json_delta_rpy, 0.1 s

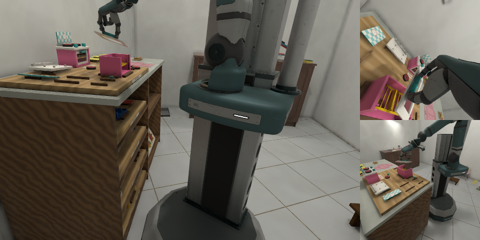R 41 -513 998, -25 -29 -92, 28 -93 22, 29, tips 15 16 124, 15 75 125, 6 45 63. Base. Camera 656 225 1012, -79 -48 -39, -54 84 6

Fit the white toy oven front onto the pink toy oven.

{"arm": {"position": {"x": -1.6, "y": 0.7, "z": 0.9}, "rotation": {"roll": -0.2, "pitch": -1.6, "yaw": -1.4}, "grip": 0.14}}
